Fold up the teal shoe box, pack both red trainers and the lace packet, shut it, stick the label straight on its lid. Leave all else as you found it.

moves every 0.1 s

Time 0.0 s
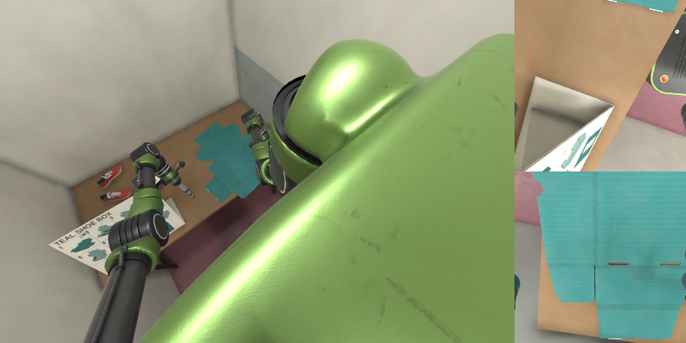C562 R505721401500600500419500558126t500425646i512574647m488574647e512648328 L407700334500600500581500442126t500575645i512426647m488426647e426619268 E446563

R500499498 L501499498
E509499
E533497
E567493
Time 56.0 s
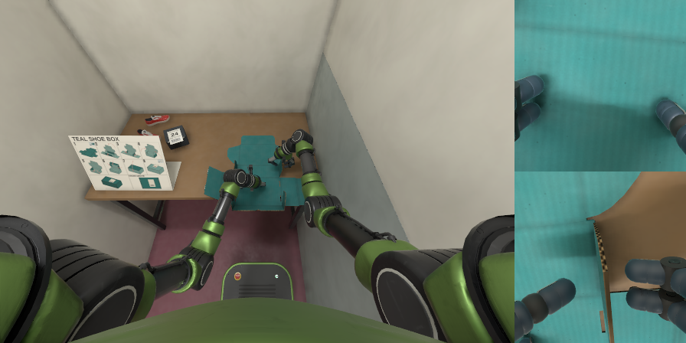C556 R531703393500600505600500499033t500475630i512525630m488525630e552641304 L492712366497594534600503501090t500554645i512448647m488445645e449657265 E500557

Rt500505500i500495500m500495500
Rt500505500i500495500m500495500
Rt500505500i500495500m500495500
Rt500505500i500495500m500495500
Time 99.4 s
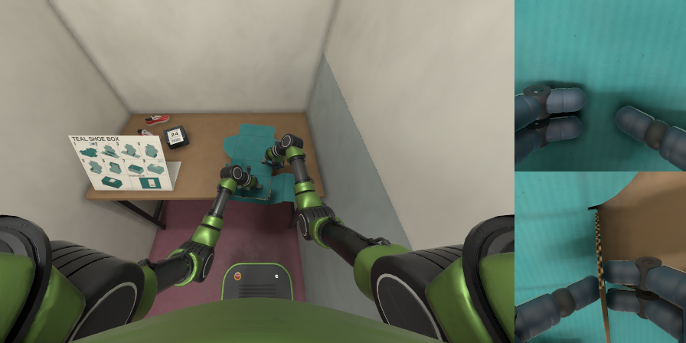C556 R520701390502599511599500486000t500494629i512510630m488510630e548646296 L489715364499597522600503493022t500520629i512481631m488480631e449657270 E500557

R501502503499500500500t500517486i500487492m500487492
R501502507497500501500
R502504510496500501500
R502505511496500501500t500514489
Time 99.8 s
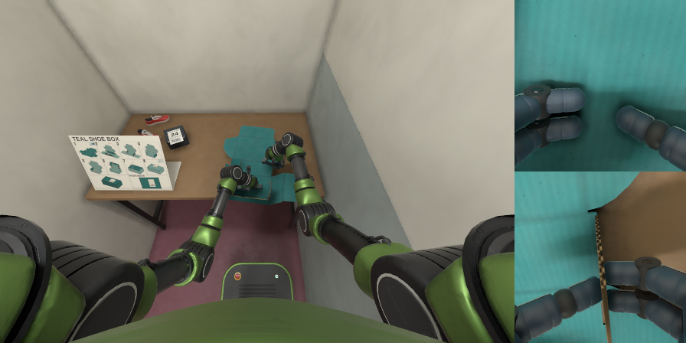C556 R520702392501600508599500486000t500495628i512509630m488510630e548644299 L489715364499597523600503493022t500520630i512481631m488480631e449657270 E500557

R501506512497500501500
R501506511497500501500
Lm500502503
hold
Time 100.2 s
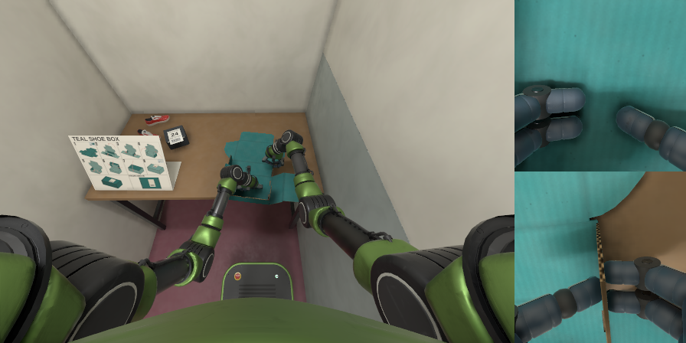C556 R521704394501600504599500486000t500495628i512509630m488509629e548640304 L489715364499597523600503494022t500520630i512481631m488480631e449657270 E500557

hold
R500500502
hold
hold
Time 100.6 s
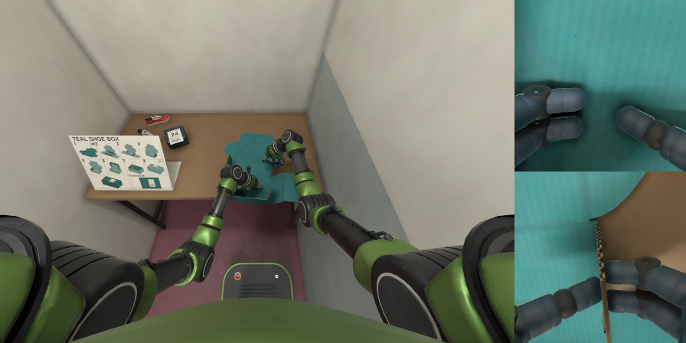C556 R521704395500600504599500486000t500495628i512509630m488509629e548640305 L489715364499597523600503494022t500520630i512481631m488480631e449657270 E500557

Ri500487491
L500510497500499500500
R500501501501498500500 L503510495500497500500
R500502500501495500500 L506510492500494500500
R500503500501492500500 L509510489500492499500
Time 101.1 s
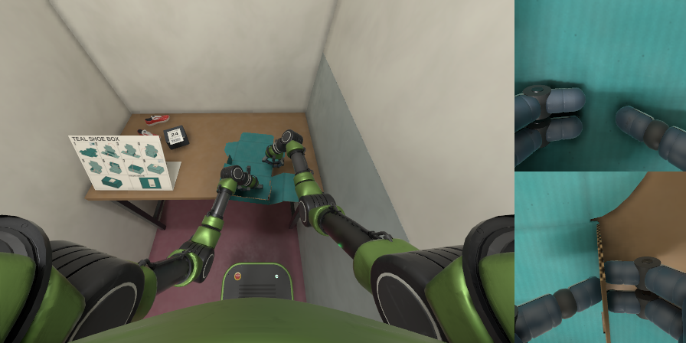C556 R521704395501600504599500488000t500495628i512509630m488509629e548640305 L489715364498597523600503496021t500519629i512481631m488480631e449657269 E500557

R500502499500491500500 L511510487500491499500
R500502499500491500500 L512510486500491499500t500504502m500502503
R500502499500491500500t500514490i500485490m500489495 L512509486499491500500
L510506488t500505502
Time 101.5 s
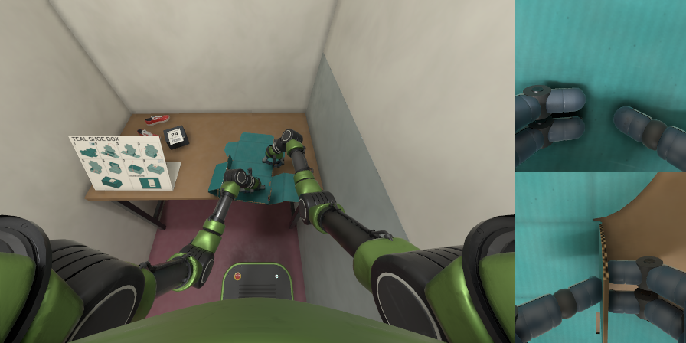C556 R521704394501600504600499496000t500495628i512511631m488509629e548639307 L492716361497597522600502505019t500518629i512481631m488482630e450657266 E500557

L508503491m500500503
L510501494m500499503
L515501497t500505502m500498503
L519502498t500504502
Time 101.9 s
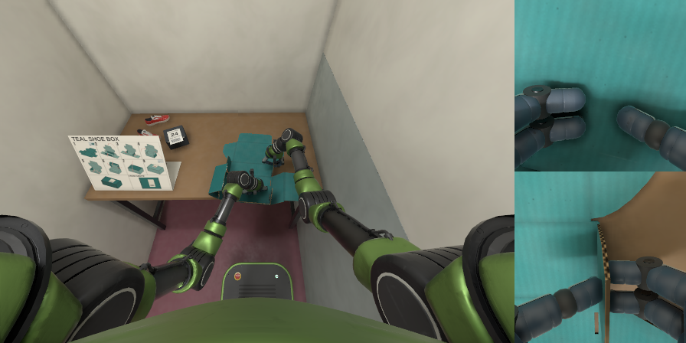C556 R521704394501600504600499499000t500495628i512510631m488509629e548638307 L494715359496598521600502508021t500521630i512481631m488483631e450657265 E500557

R500502499501499501500 L520503499m500498502
L516505499
Ri500484489m500489496 L510507499
L505508498t500501501m500500501
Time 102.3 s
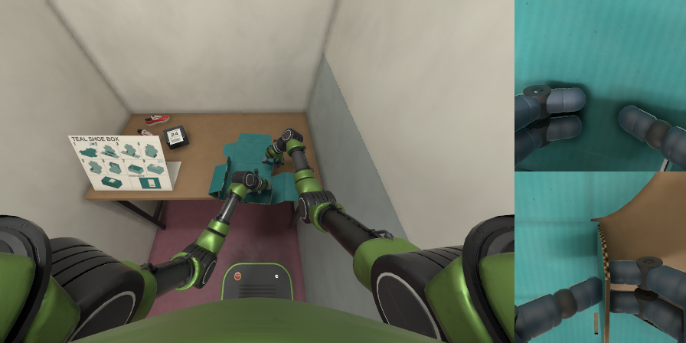C556 R521704394500600504600500500000t500495628i512510631m488509629e548638307 L500715359496598522600503508024t500522630i512481631m488479631e451657266 E500557

L503508498
Lt500501501m500502501
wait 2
Lm500503502
R500501498 L500505498t500507501i500495500m500498502
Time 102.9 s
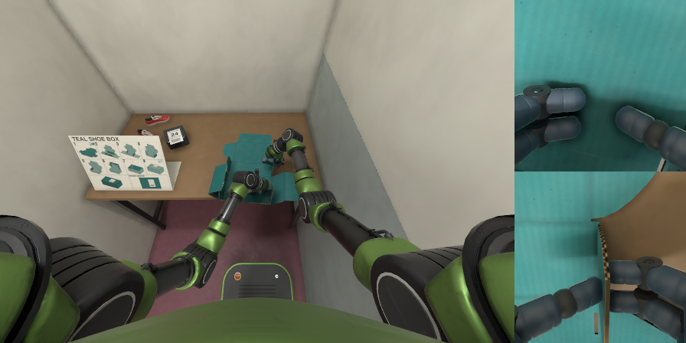C556 R521704395500600504600500500000t500495628i512510631m488509629e548638307 L501716360496598522600502508022t500520629i512481631m488479630e452657267 E500557

R500498495502500500500 L496497498t500518501i500487500m500488502
R500495491503499500500t500513491i500483488 L491488499t500525508i500483507m500481508
R499492488505499500500 L482482503502501500500t500525508i500485508m500479509
R499490485505499500500 L474479507503503501500t500521508m500481508
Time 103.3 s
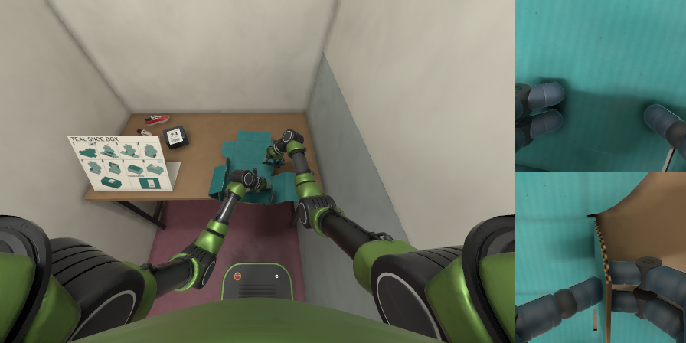C557 R520702392500600507600500500000t500495628i512510630m488508630e548641303 L497712359496597522600502508065t500545636i512464637m488461638e450657265 E500557

R499490483506500500500 L467482512504506501500t500503503m500492503
R499491483506500500500 L463487516505507501500t500493500m500501500
R500494487 L463493518505508501500t500489499m500506499
R500497492 L466499517504507501500
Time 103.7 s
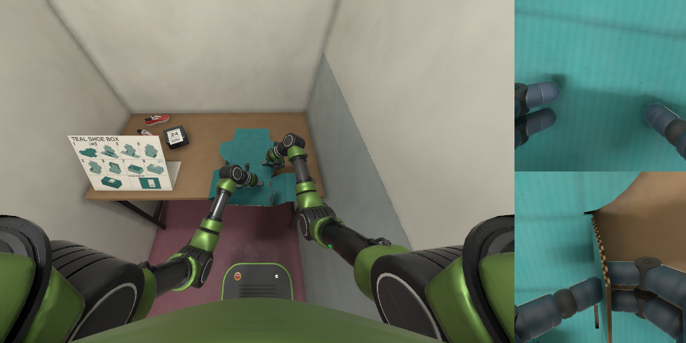C556 R521700388500599513600500500000t500495628i512509630m488509631e548646295 L487709365497596527600503500063t500541638i512462639m488460639e449657266 E500557

L476508512503505501500
L486515507
Ri500485489m500489493 L494520502501501501500
L498520500
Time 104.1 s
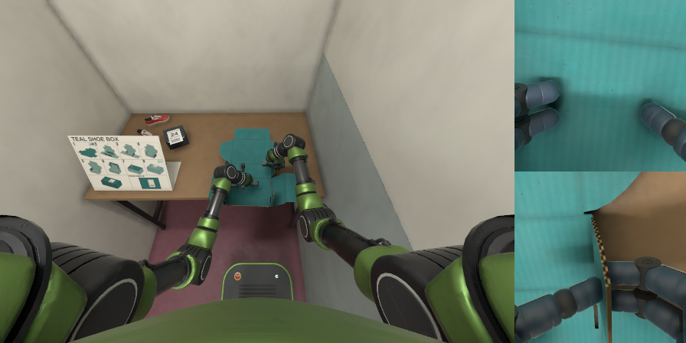C557 R521700387500599513600500500000t500495628i512509629m488509631e548647294 L482713367498596529600503497060t500539637i512462639m488462639e448657267 E500557

L500515499
hold
hold
hold
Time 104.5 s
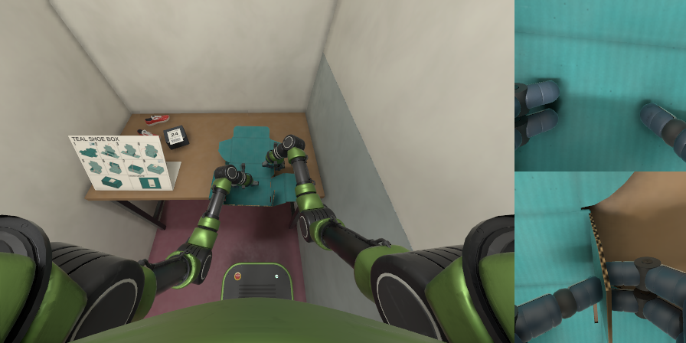C556 R520701388500599513600500500000t500495628i512509629m488509631e548647295 L482713368497595530600504497060t500539637i512462639m488461638e448657268 E500557

Rm500488492
Lm500502502
R500496499 Lt500501502
R497495492502502500500 L499510497502500500500
R494494483503504500500 L499510496504500500500
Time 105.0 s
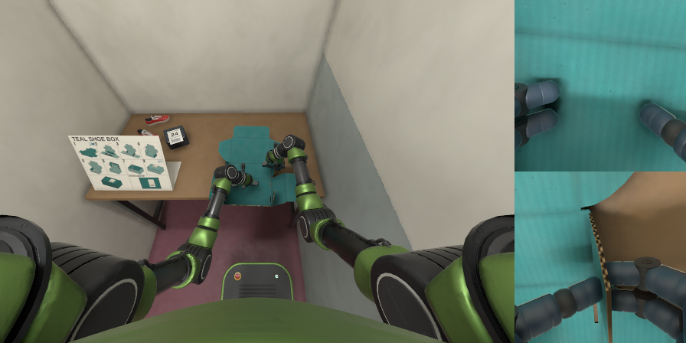C556 R520701387500599513600500500000t500495628i512509629m488509631e548647294 L482713368498595530600503497060t500539637i512462639m488461638e448657268 E500557

R493494475506504500500 L499510496506500500500
R494496470507503500500t500513491i500486491m500487491 L499511496507499500500m500503503
R496501468508501500500 L499511497507499500500
R497505467508500499500 L499511497507499500500
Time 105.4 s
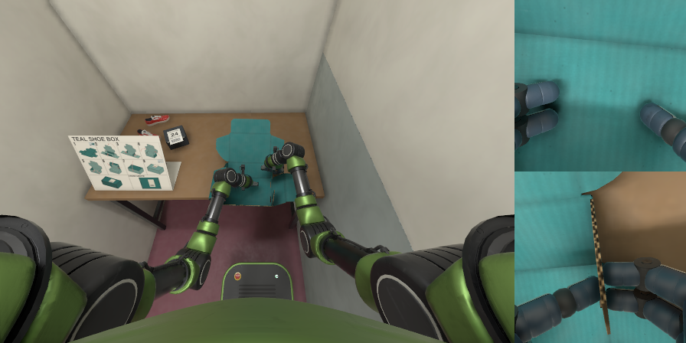C556 R519699380501598521600500496000t500494629i512509628m488509631e549652283 L482713368498593536600503498060t500539638i512462639m488461638e447658264 E500557

R498510468508500499500
R499515469508500499500
R499519472507500500500t500514490i500487493m500487490 L500511498t500501501
R499522475506500500500
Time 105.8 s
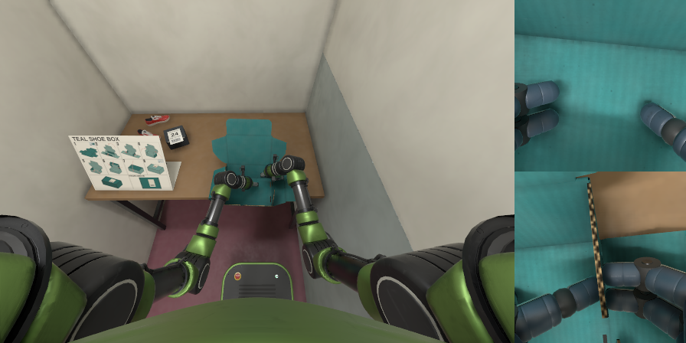C556 R518702372502595531600500496000t500495629i512509628m488509631e550657270 L482713369497591540600504498060t500539638i512462639m488462638e447658263 E500557

R499523478505500500500 Lm500503504
R499523481505500500500
R500519486
hold
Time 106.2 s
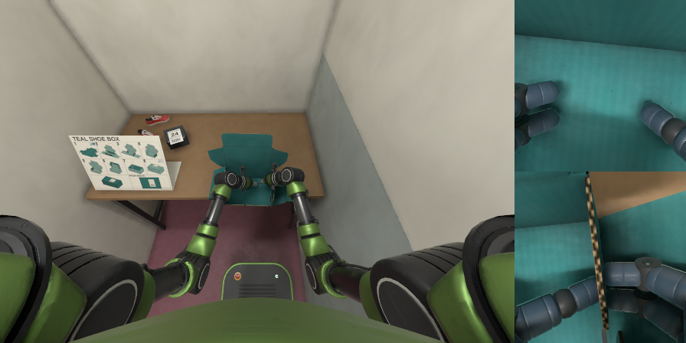C556 R518707367502593537600500496000t500495629i512509628m488509631e551658261 L482713369497591541600505498060t500539638i512462639m488462638e447658263 E500557

Lm500502503
Ri500487494m500486489
hold
hold
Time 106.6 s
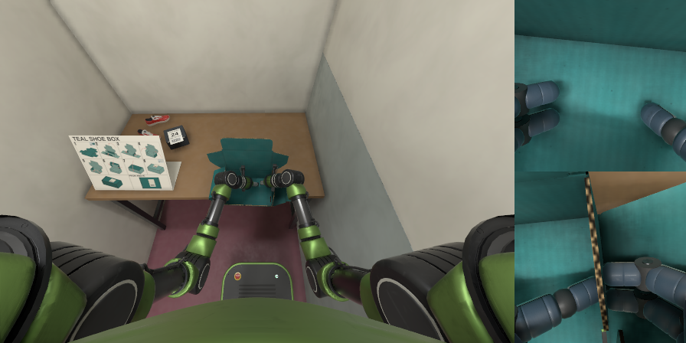C556 R518707366502592538600500496000t500495629i512509628m488509631e552658260 L482713369496591541600505498060t500539638i512462639m488462639e447658263 E500557

Rt500512492i500489495m500487489 L496497492499494495500
Rt500510494i500490496m500488490 L493482484498488491500
Rt500508495i500492497m500489491 L492466476498483487500t500500499
Rt500507497i500493498m500490492 L493452471498480486500t500499499
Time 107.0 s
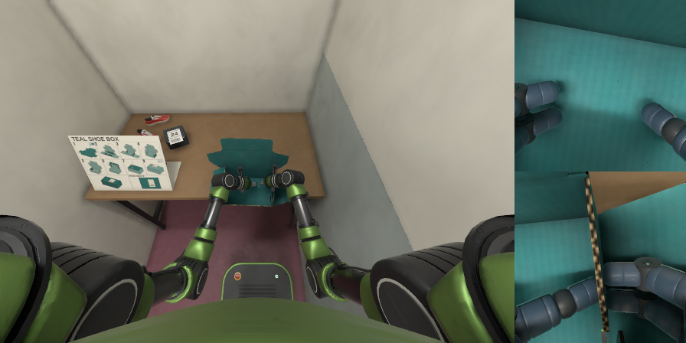C556 R518707365502593538600500496000t500495628i512509628m488509630e552658259 L480709364499592539600499507060t500540638i512462639m488464641e445659257 E500557

Rm500491493 L498444465498479488500m500499498
Rt500506498i500494499 L503444458496480490500
L506455447495486494500m500498498
Ri500495499m500492494 L507470437495492497500
